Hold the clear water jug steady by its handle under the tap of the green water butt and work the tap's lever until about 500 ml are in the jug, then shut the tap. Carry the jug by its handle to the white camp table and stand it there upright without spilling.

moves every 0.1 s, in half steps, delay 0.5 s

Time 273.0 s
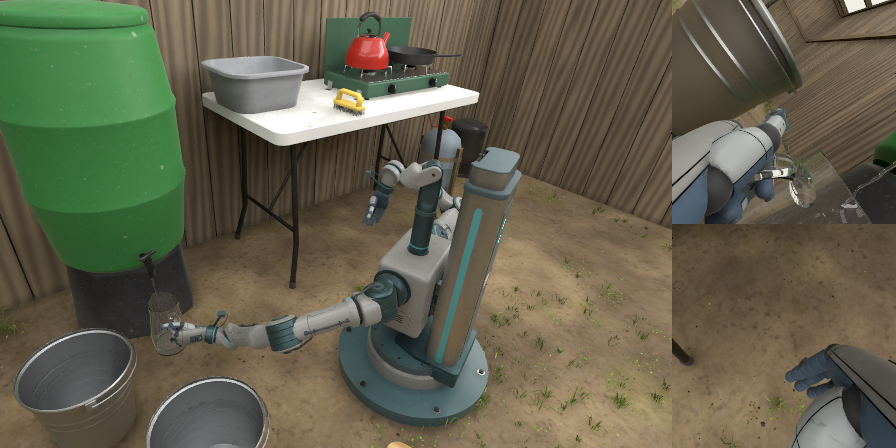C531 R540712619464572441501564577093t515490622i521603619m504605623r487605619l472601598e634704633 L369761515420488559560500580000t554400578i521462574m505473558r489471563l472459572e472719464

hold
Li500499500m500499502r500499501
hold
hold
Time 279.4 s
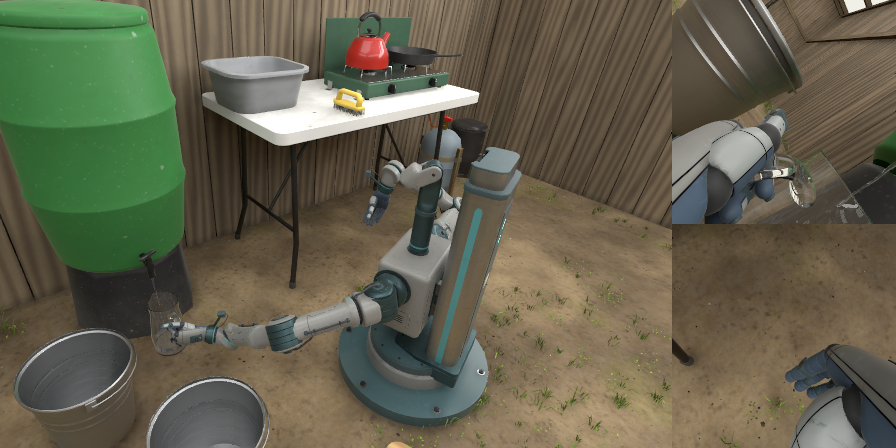C531 R540712619464572441501564577093t515490622i521603619m504605623r487605619l472601598e634704633 L369761515420488559560500580000t553400577i521463574m505473557r489472562l472459572e472719464

hold
Li500499500m500499502r500499501
Lt501501500i500500499m500499501r500499501
Lm500499501
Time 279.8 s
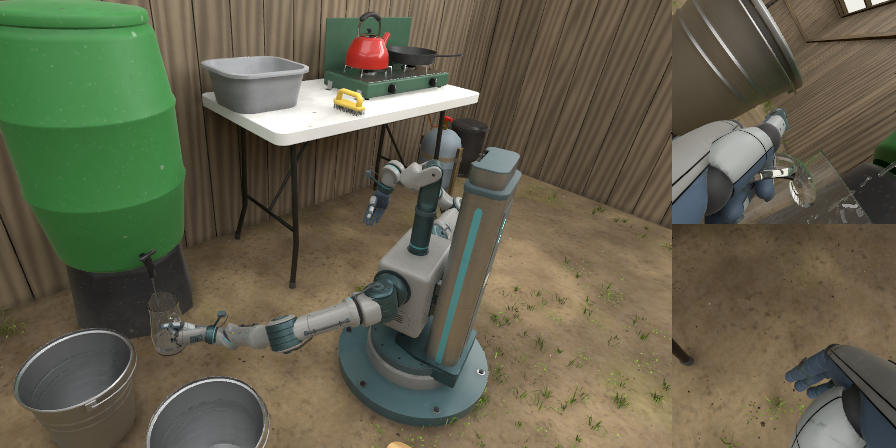C531 R540712619464572441501564577093t515490622i521603619m504605623r487605619l472601598e634704633 L369761515420488559560500580000t554400577i521462574m505472559r489471564l472459572e472719464

Li500499500m500499502r500499501
Li500500498m500500497r500500497
Li500499500m500499502r500499501
hold
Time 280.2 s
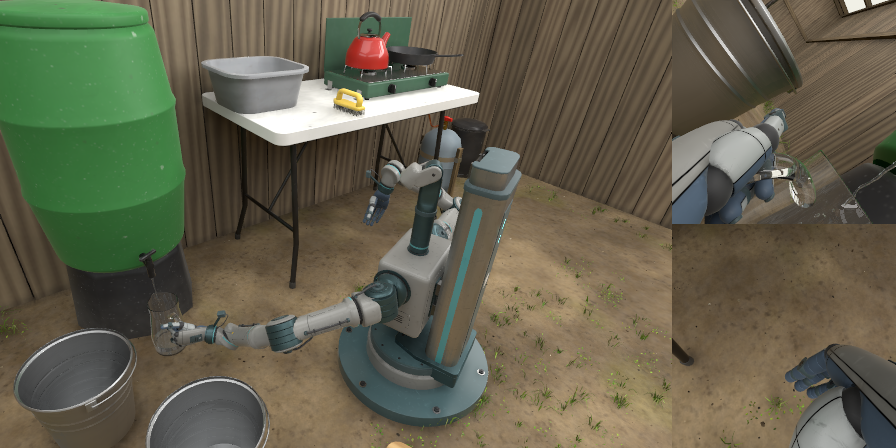C531 R540712619464572441501564577093t515490622i521603619m504605623r487605619l472601598e634704633 L369761515420488559560500580000t553399577i521463573m505473557r489472562l472459572e472719464

Li500501498m500500497r500500498
hold
Lm500500496
Li500499500m500499500r500499500
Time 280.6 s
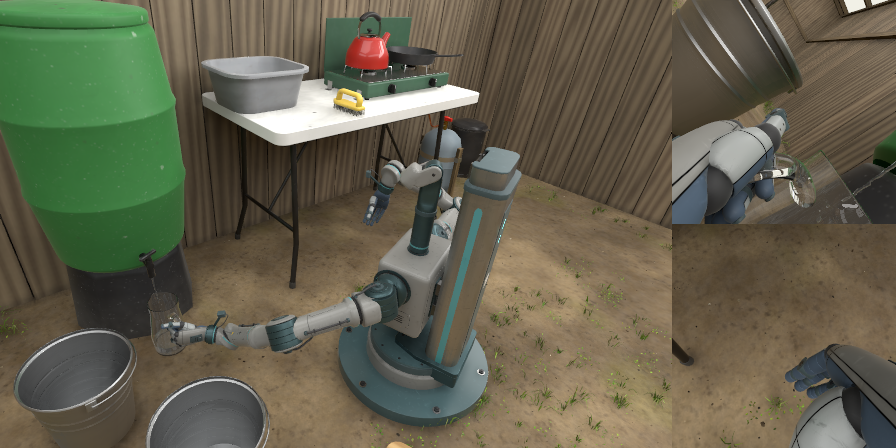C531 R540712619464572441501564577093t515490622i521603619m504605623r487605619l472601598e634704633 L369761515420488559560500580000t554400577i521462574m505472560r489471564l472459572e472719464

Lm500499502r500499501
Li500500499
Li501500500m500499502r500499501
Li501501497m500500497r500500497
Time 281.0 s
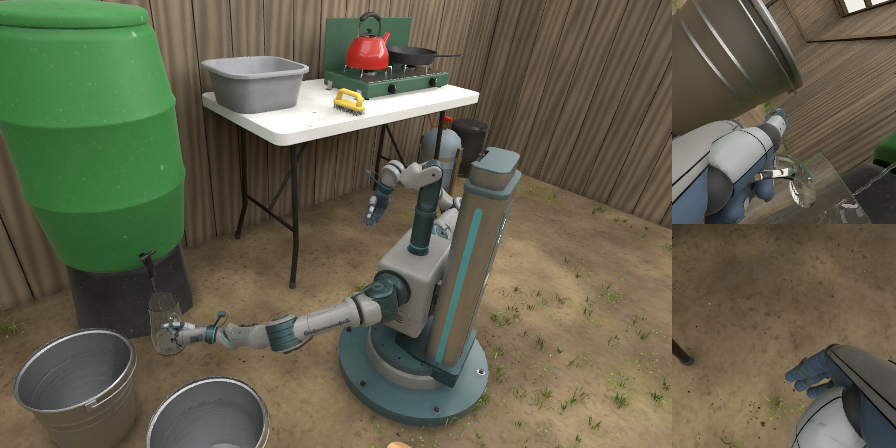C531 R540712619464572441501564577093t515490622i521603619m504605623r487605619l472601598e634704633 L369761515420488559559500580000t554400577i521463573m505473558r489471563l472459572e472719464

hold
hold
Li500499500m500499502r500499501
Li500500499m500499501r500499501
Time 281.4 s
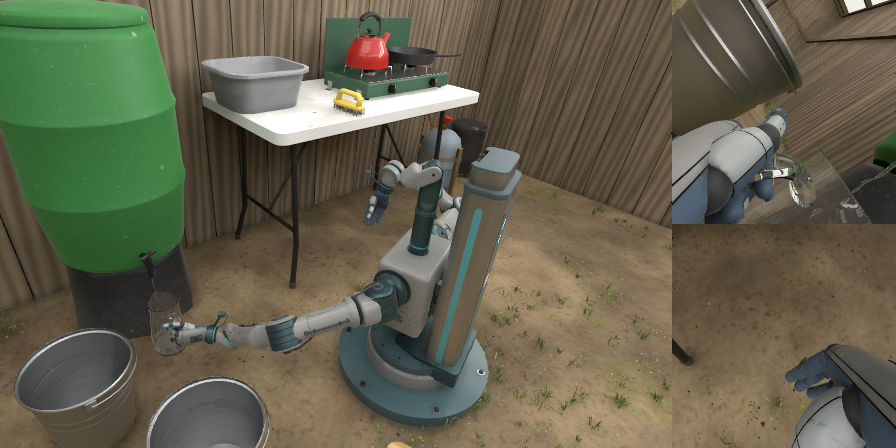C531 R540712619464572441501564577093t515490622i521603619m504605623r487605619l472601598e634704633 L369761515420488559560500580000t554400577i521462574m505472559r489471564l472459572e472719464

hold
Li500500499m500499501r500499501
Lt499499500i500500498m500500497r500500497
Li500499500m500499502r500499501
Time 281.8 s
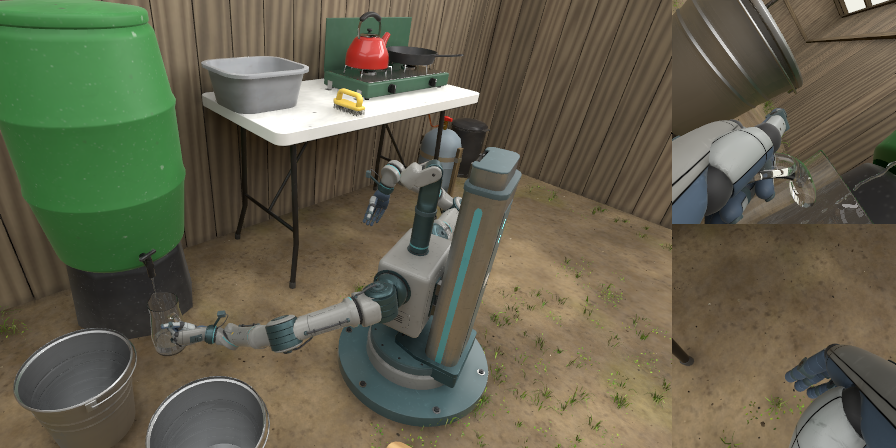C531 R540712619464572441501564577093t515490622i521603619m504605623r487605619l472601598e634704633 L369761515420488559560500580000t554400577i522463573m505473557r489471562l472459572e472719464

hold
Li500500498m500500497r500500497
hold
Lt501500500
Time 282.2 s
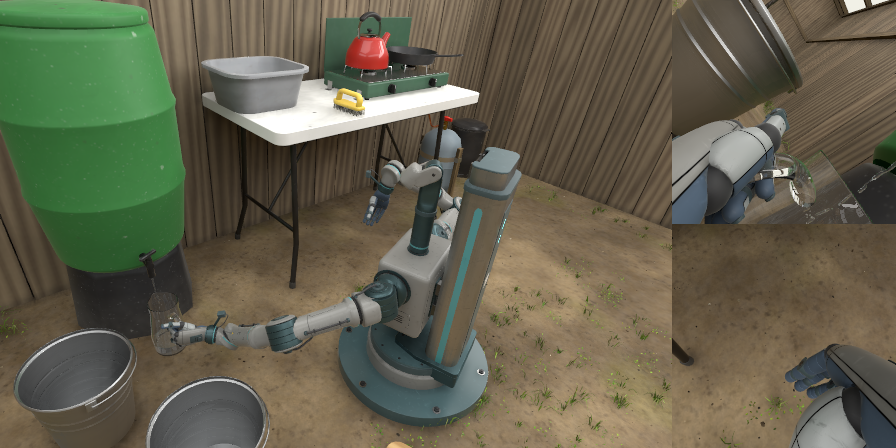C531 R540712619464572441501564577093t515490622i521603619m504605623r487605619l472601598e634704633 L369761515420488559560500580000t554400577i522463573m505472559r489471564l472459572e472719464

hold
Li500499500m500499502r500499501
Li500500499m500499501
hold
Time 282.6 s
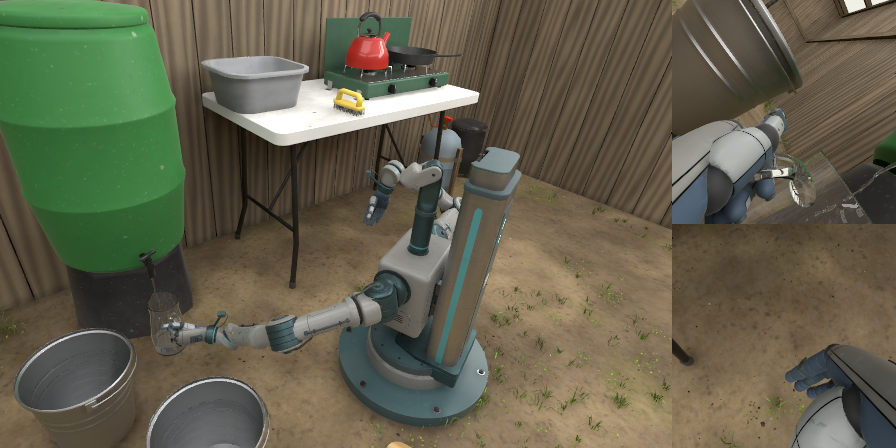C531 R540712619464572441501564577093t515490622i521603619m504605623r487605619l472601598e634704633 L369761515420488559560500580000t553399577i522462574m505472560r489470565l472459572e472719464

Li500500499m500499501r500499501
Li500501498m500500497r500500497
hold
hold
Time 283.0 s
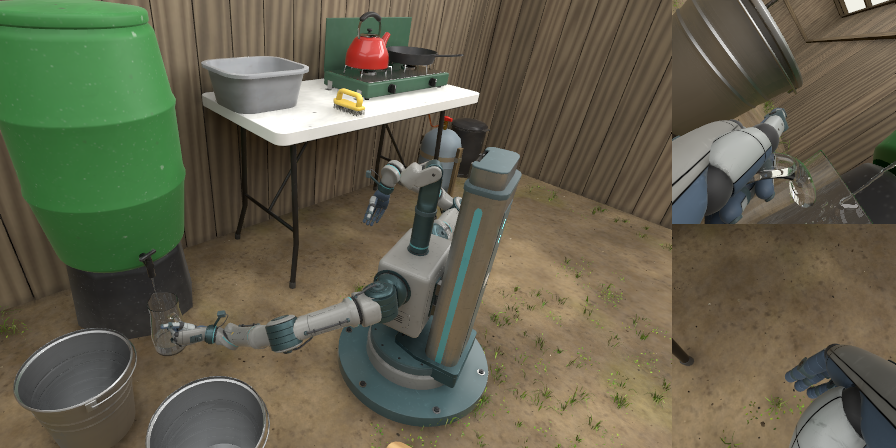C531 R540712619464572441501564577093t515490622i521603619m504605623r487605619l472601598e634704633 L369761515420488559560500580000t554400578i522463574m505473557r489472562l472459572e472719464

Li500499500m500499502r500499501
Lm500499502r500499501
Li500500499m500499501
Li500500499m500499502r500499501
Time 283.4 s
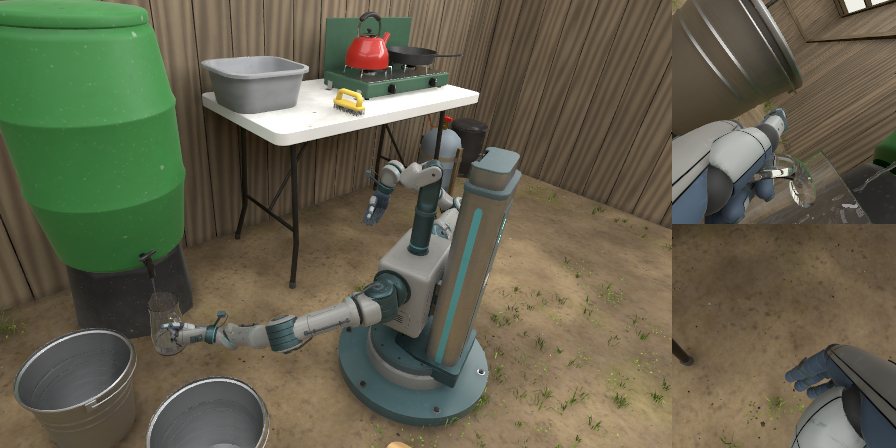C531 R540712619464572441501564577093t515490622i521603619m504605623r487605619l472601598e634704633 L369761515420488559560500580000t554400578i521463574m505472559r489471564l472459572e472719464

Li500501497m500500497r500500497
hold
hold
Li500499500m500499502r500499501
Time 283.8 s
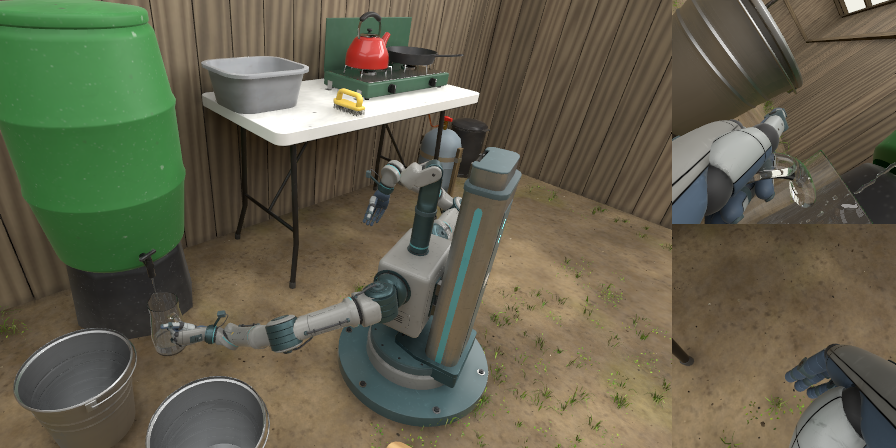C531 R540712619464572441501564577093t515490622i521603619m504605623r487605619l472601598e634704633 L369761515420488559560500580000t554400578i521462574m505472559r489471563l472459572e472719464

Li500500499m500499501r500499501
hold
Lt499500500i500499500m500499502r500499501
Li500500498m500500497r500500497
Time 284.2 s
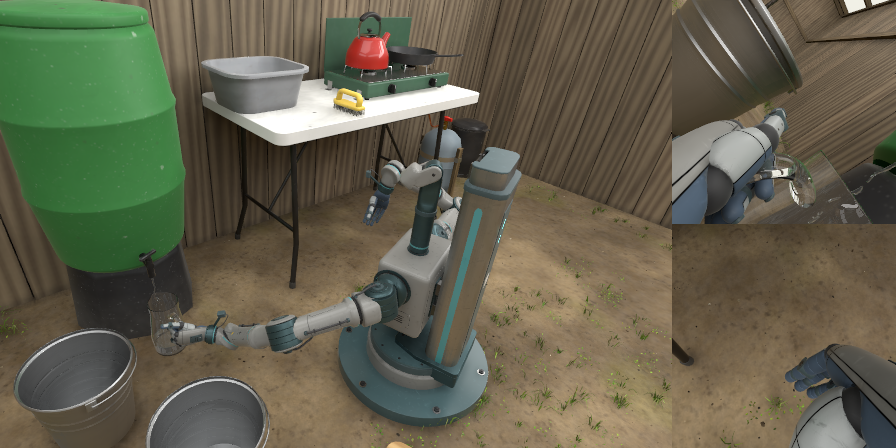C531 R540712619464572441501564577093t515490622i521603619m504605623r487605619l472601598e634704633 L369761515420488559560500580000t554400578i521463573m505473558r489471563l472459572e472719464

Li500499500m500499502r500499501
Lm500499502
Li500501498m500500497r500500498
hold
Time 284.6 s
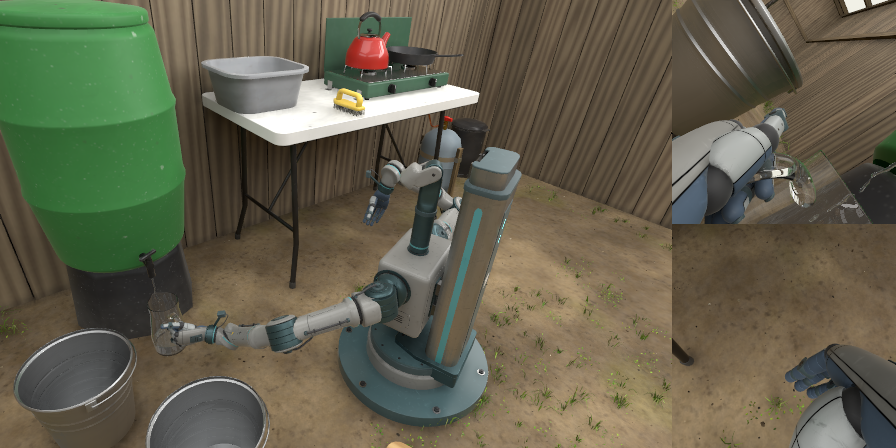C531 R540712619464572441501564577093t515490622i521603619m504605623r487605619l472601598e634704633 L369761515420488559560500580000t554400578i521463573m505472559r489471564l472459572e472719464

hold
Li501500500m500499502r500499501
Lt501501500m500499502r500499501
Li500500499m500499501
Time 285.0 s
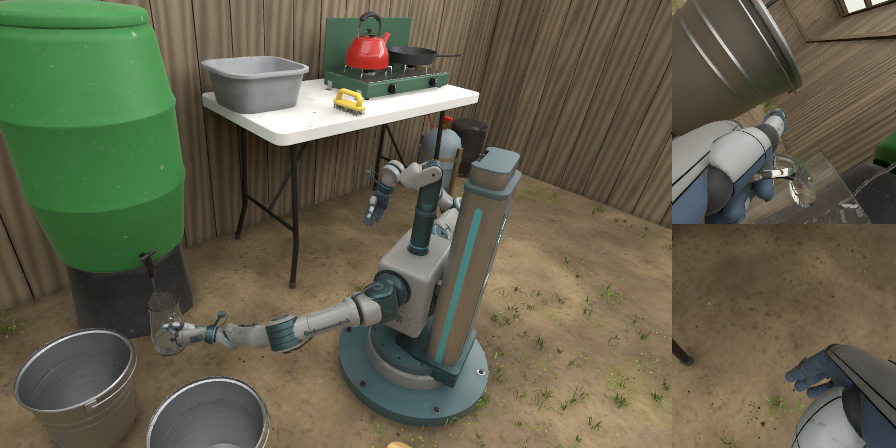C531 R540712619464572441501564577093t515490622i521603619m504605623r487605619l472601598e634704633 L369761515420488559560500580000t553399577i521462574m505472561r489470565l472459572e472719464

Li500499500m500499502r500499501
Li500500498m500500497r500501497
Lm500500496
hold
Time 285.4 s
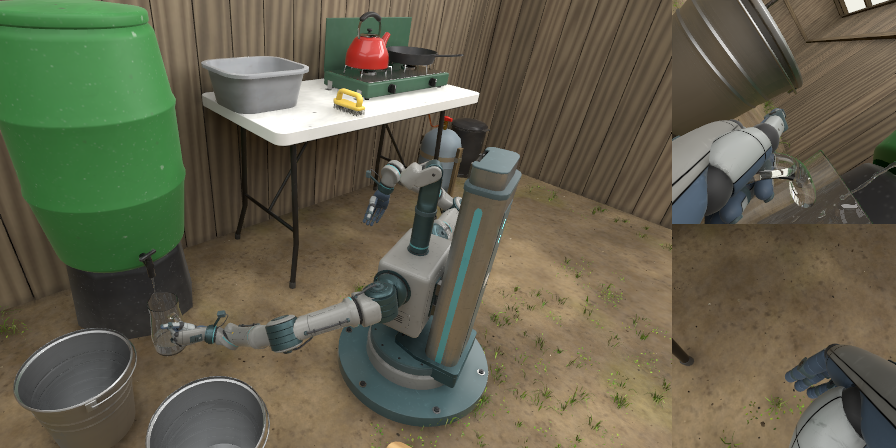C531 R540712619464572441501564577093t515490622i521603619m504605623r487605619l472601598e634704633 L369761515420488559560500580000t553399577i521463573m505473558r489471563l472459572e472719464

Li500499500m500499499r500499501
Lm500499502
hold
Lm500499502r500499502
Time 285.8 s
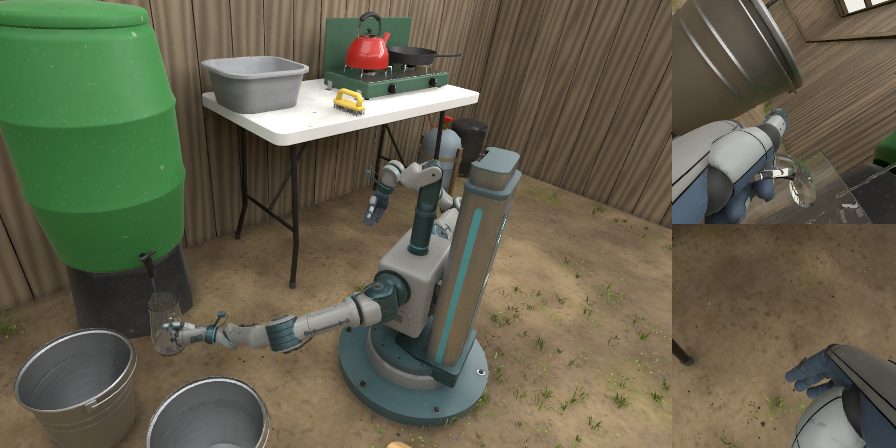C531 R540712619464572441501564577093t515490622i521603619m504605623r487605619l472601598e634704633 L369761515420488559560500580000t554400577i522463574m505472560r489471564l472459572e472719464

Li500501497m500500497r500500497
hold
hold
Li500499500m500499502r500499501
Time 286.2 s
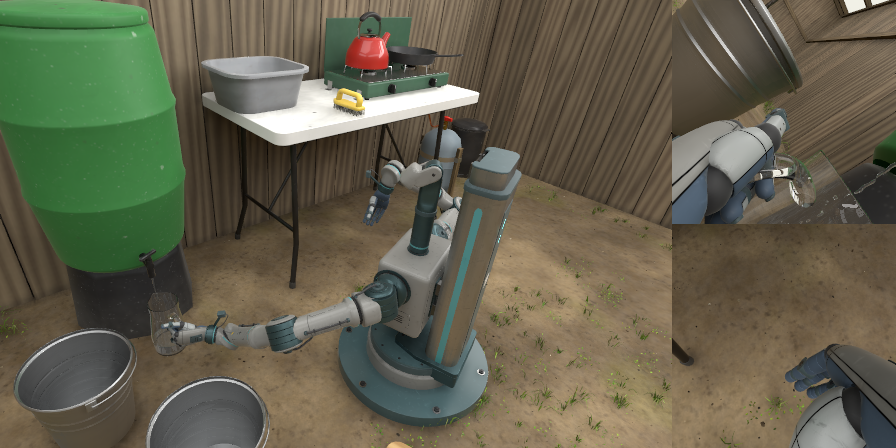C531 R540712619464572441501564577093t515490622i521603619m504605623r487605619l472601598e634704633 L369761515420488559560500580000t554400577i522462574m505472558r489471563l472459572e472719464

Lm500499502
hold
Lm500499502r500499501
Li500501497m500500496r500501497
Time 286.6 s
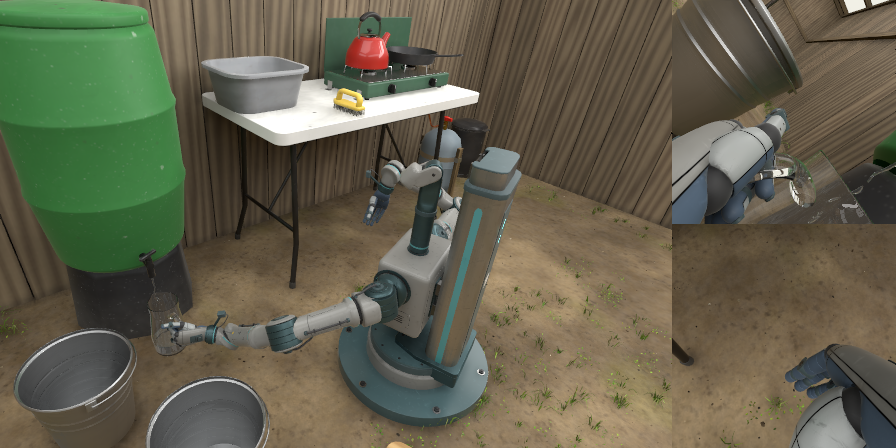C531 R540712619464572441501564577093t515490622i521603619m504605623r487605619l472601598e634704633 L369761515420488559559500580000t554400577i521463573m505473558r489471563l472459572e472719464

hold
hold
Li500499500m500499502r500499502
Lm500499502r500499501
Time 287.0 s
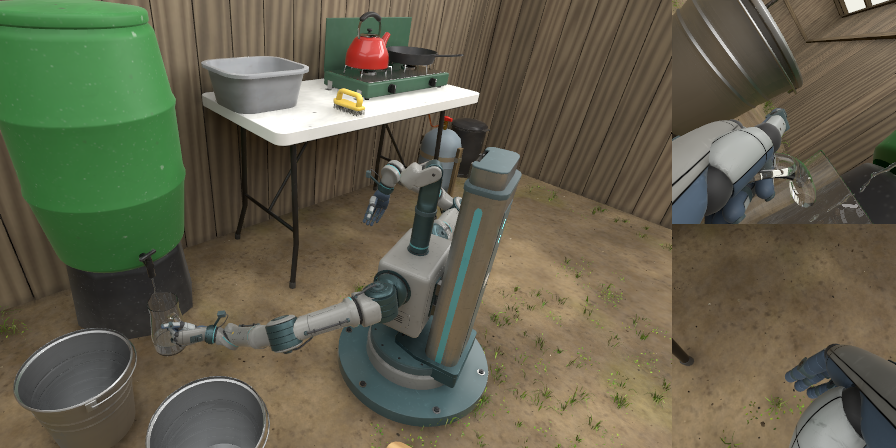C531 R540712619464572441501564577093t515490622i521603619m504605623r487605619l472601598e634704633 L369761515420488559560500580000t554400577i521462574m505472560r489471564l472459572e472719464

hold
Lm500499502r500499501
Li500501497m500500497r499500497
Lm500500496
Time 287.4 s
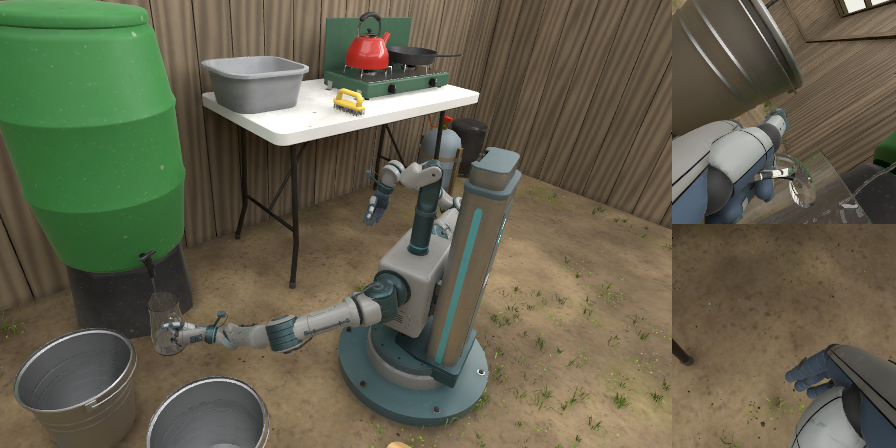C531 R540712619464572441501564577093t515490622i521603619m504605623r487605619l472601598e634704633 L369761515420488559559500580000t554400577i521463573m505473557r489472562l472459572e472719464

hold
Li500499500m500499502r500499501
Lm500499502
hold
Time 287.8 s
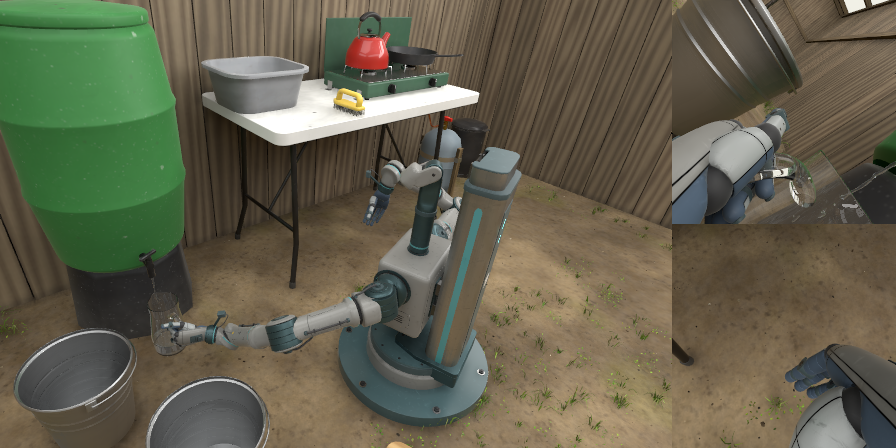C531 R540712619464572441501564577093t515490622i521603619m504605623r487605619l472601598e634704633 L369761515420488559560500580000t554400577i521462574m505472560r489471564l472459572e472719464

Lm500499502r500499501
Li500501497m500500496r500501497
hold
hold
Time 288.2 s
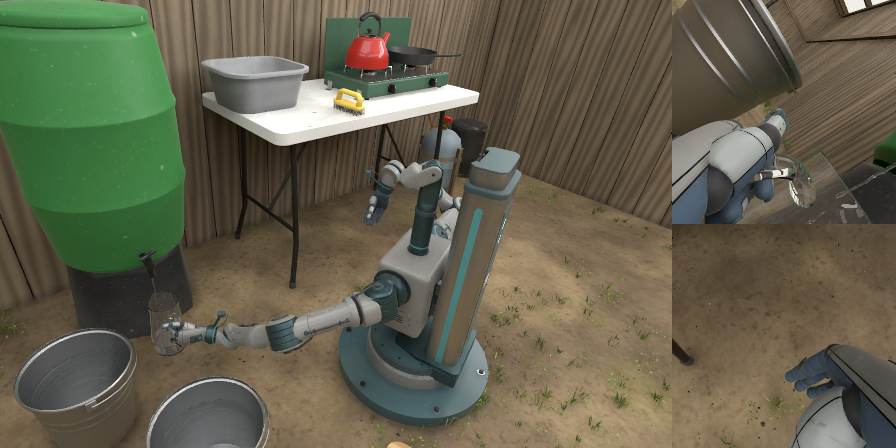C531 R540712619464572441501564577093t515490622i521603619m504605623r487605619l472601598e634704633 L369761515420488559560500580000t554400577i521463573m505473558r489472562l472459572e472719464

Li501500500m500499502r500499502
Lm500499502r500499501
Li500500499m500499501
Lt499499500i500499500m500499502r500499501
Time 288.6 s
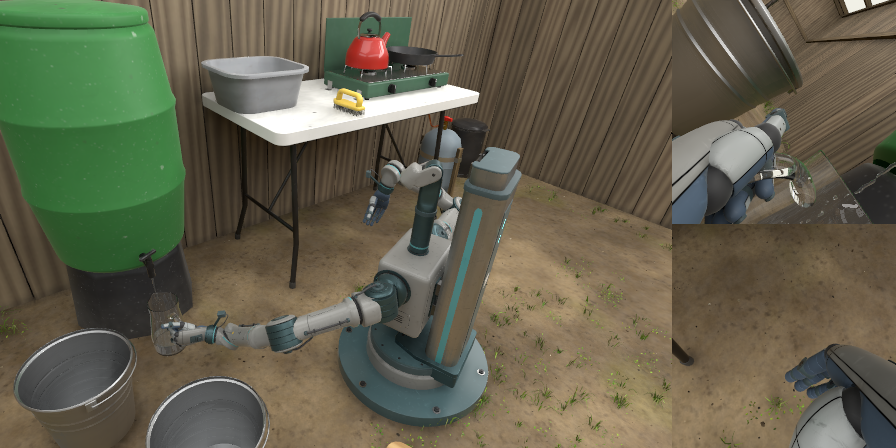C531 R540712619464572441501564577093t515490622i521603619m504605623r487605619l472601598e634704633 L369761515420488559559500580000t554400577i521462574m505472560r489471564l472459572e472719464

Li500500498m500500497r500500497
Lm500500496
hold
hold
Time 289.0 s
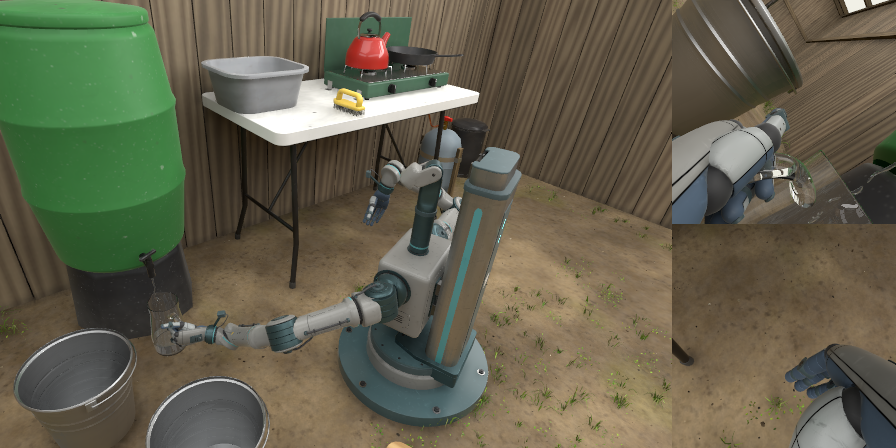C531 R540712619464572441501564577093t515490622i521603619m504605623r487605619l472601598e634704633 L369761515420488559560500580000t554400577i522463573m505472559r489471563l472459572e472719464

Lt501500500i500499500m500499502r500499501
Li500500499m500499501
Lm500499501
Li500499500m500499502r500499501
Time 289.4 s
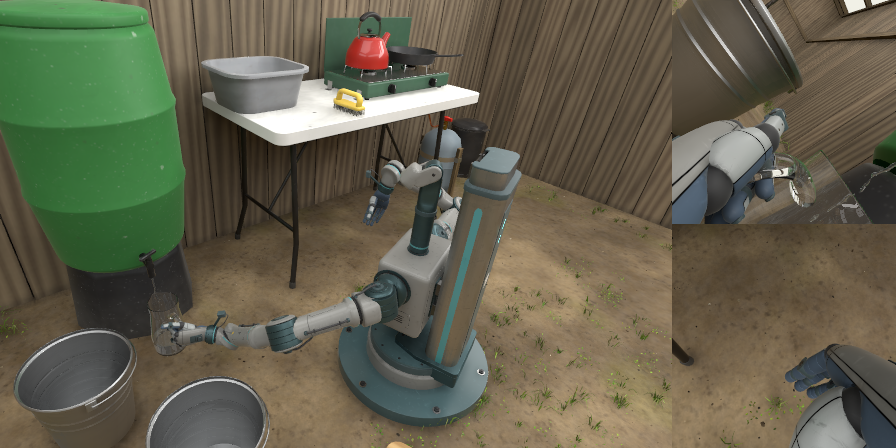C531 R540712619464572441501564577093t515490622i521603619m504605623r487605619l472601598e634704633 L369761515420488559560500580000t553400577i522463573m505472558r489472562l472459572e472719464

Li500500498m500500497r500500497
hold
hold
hold
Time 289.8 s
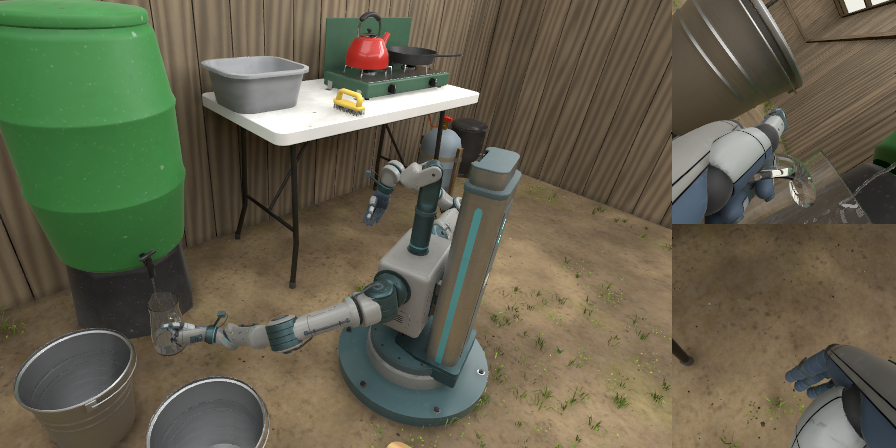C531 R540712619464572441501564577093t515490622i521603619m504605623r487605619l472601598e634704633 L369761515420488559560500580000t554400578i522463574m505472559r489471563l472459572e472719464

Li500499500m500499502r500499501
Li500500499m500499501
Lm500499501
Li500499500m500499502r500499501
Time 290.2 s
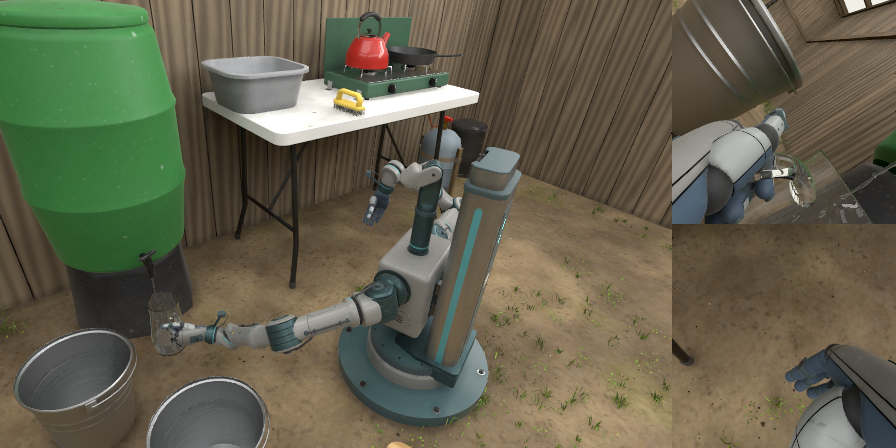C531 R540712619464572441501564577093t515490622i521603619m504605623r487605619l472601598e634704633 L369761515420488559560500580000t554400578i521463574m505473558r489472562l472459572e472719464

Li500501498m500500497r500500497
Lm500500496
L502500498t501501500i500499502m500500504r500499503l500499502
Lt505502501i500493513m500489527r500489522l500494510
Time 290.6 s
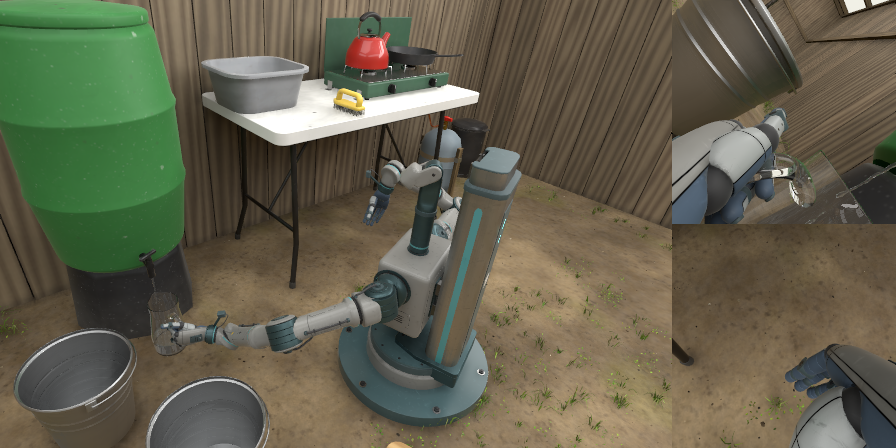C531 R540712619464572441501564577093t515490622i521603619m504605623r487605619l472601598e634704633 L369761515420488559560500580000t554400578i521463574m505472558r489472562l472459572e472719464

L505500495t508504502i501475529m500465549r499474538l499488517
L507500493t508504502i501471527m500460544r499465537l499487514
L509500492t506503501i501476518m500470525r499475521l499487510
L509500492m500487508r499488508l498491505
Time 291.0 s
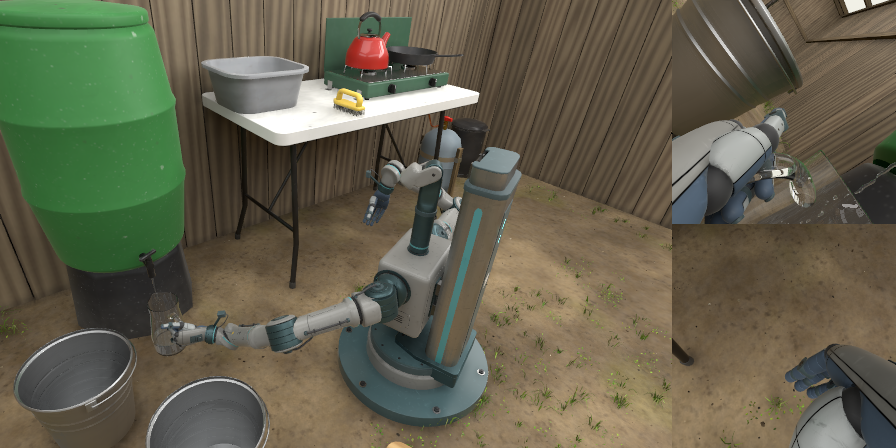C531 R540712619464572441501564577093t515490622i521603619m504605623r487605619l472601598e634704633 L369761515420488559560500580000t554400578i521463573m505473558r489472562l472459572e472719464

L504500491i500495502m500493503r500494502
L498500490
L493500485i500499500e504506491
L488500478
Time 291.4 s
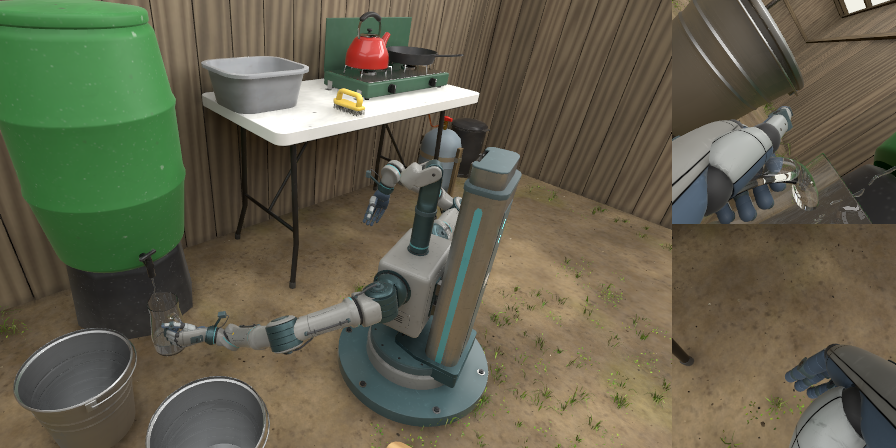C531 R540712619464572441501564577093t515490622i521603619m504605623r487605619l472601598e634704633 L370761513420488559560500580000t561403579i522443599m505446603r488450598l471449587e473718463

L485490464498502498500
L482468449497506496500
L486444452496514491500
L496426468493524485500
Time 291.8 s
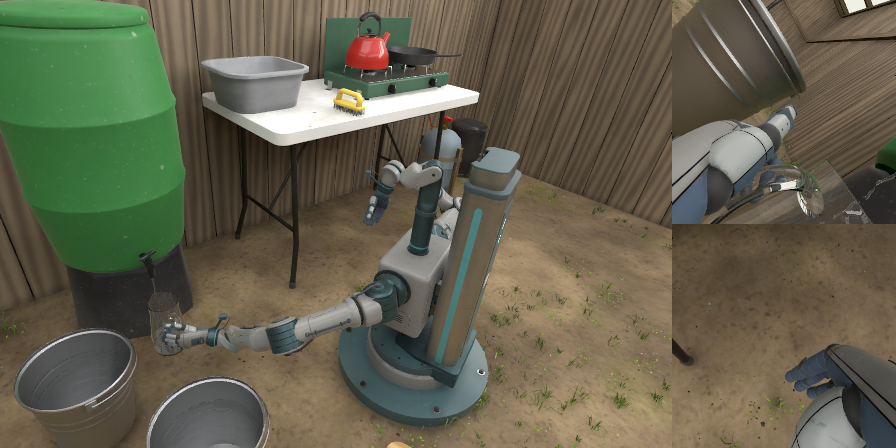C531 R541712619463572441501564577093t515490622i521603619m504605623r487605619l472601598e634704633 L371761512420488559560500580000t564404580i522431605m505430611r488435605l470440592e473718461

L504414477490528482500
L506412480488530480500
L510420490488532482500
L513432504488532482500
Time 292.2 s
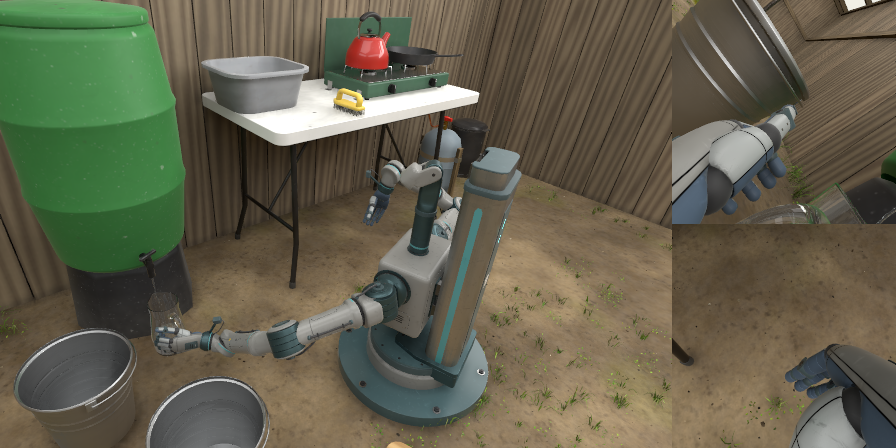C531 R540712619464572441501564577093t515490622i521603619m504605623r487605619l472601598e634704633 L368758504421489561561500579000t564404580i522431605m505429611r488434606l470440592e475716456

L513448512490528482500
L512462518491524485500
L510472520491522487500
L511476524493520487500
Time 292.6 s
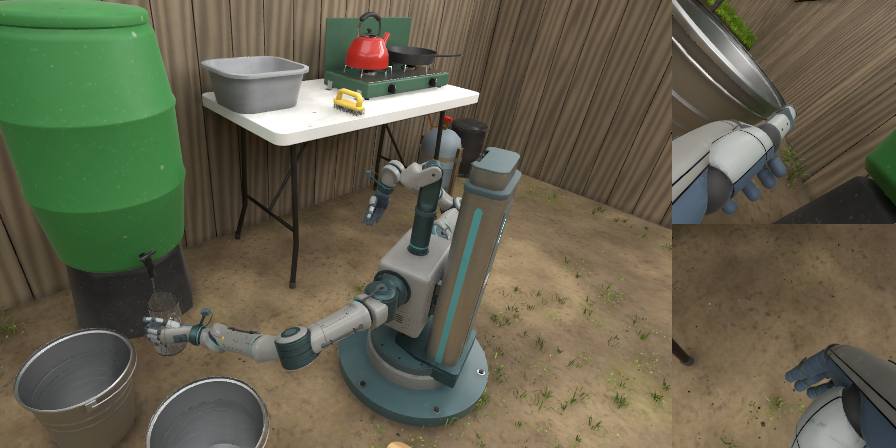C531 R541712619463572441501564577093t515490622i521603619m504605623r487605619l472601598e634704633 L368742498433503574574495567000t564404579i522431605m505429611r488434606l470440592e483706439

L511478522496518489500
L507478517496516493500
L504478511495514493500
L507476513492516489500e490410541
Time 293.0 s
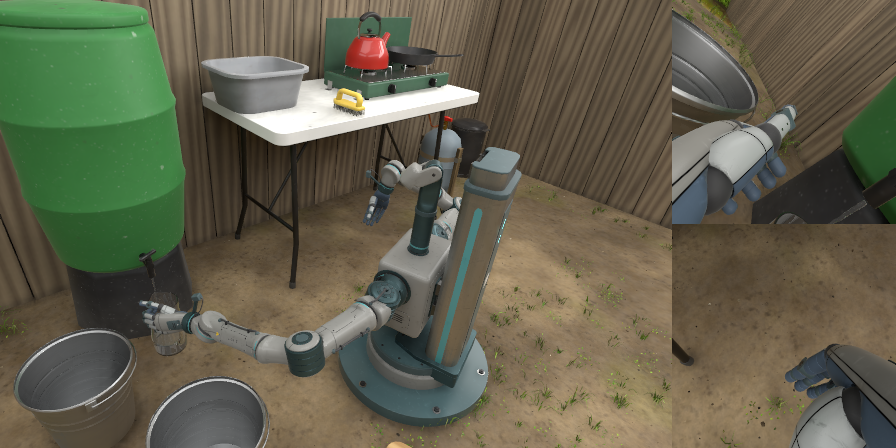C531 R541712619463572441501564577093t515490622i521603619m504605623r487605619l472601598e634704633 L371731501451516586585489551000t564404579i522431605m505429611r488434606l470440592e489702433

L510468518491522485500e490390563
L511460522490526482500e489396578
L512462528490528480500e489420580
L514464532490530480500e488448574
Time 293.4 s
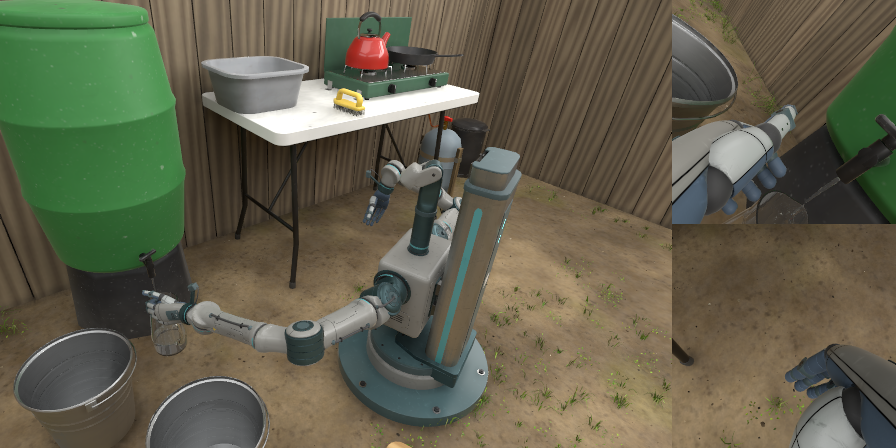C531 R540712619463572441501564577093t515490622i521603619m504605623r487605619l472601598e634704633 L374726506465522591591484539000t564404579i522431605m505429611r488434606l470440592e488693435

L515464536490530480500
L507468533488528482500
L492474530491524485500
L478484523494516489500
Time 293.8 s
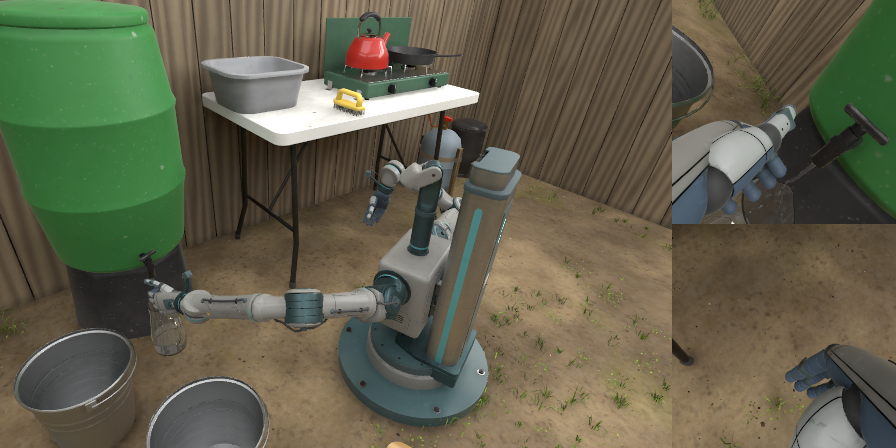C531 R540712619464572441501564577093t515490622i521603619m504605623r487605619l472601598e634704634 L377720510483530594594477525000t564404579i522431605m505429611r488434606l470440592e486673446

L466494513
L465498507
L469502506
L477500509
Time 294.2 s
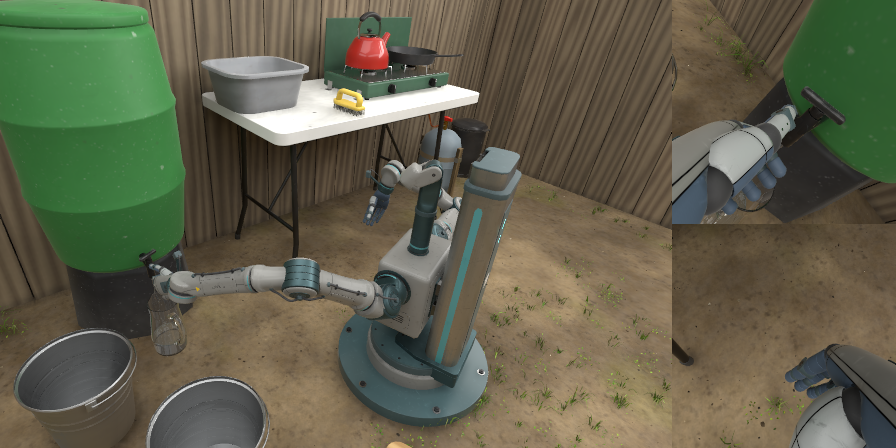C531 R541712619464572441501564577093t515490622i521603619m504605623r487605619l472601598e634704634 L380712517508538592593464507000t564404579i522431605m505429611r488434606l470440592e483665461

L483502507
L488500511
Lt501498497
Lt502497495
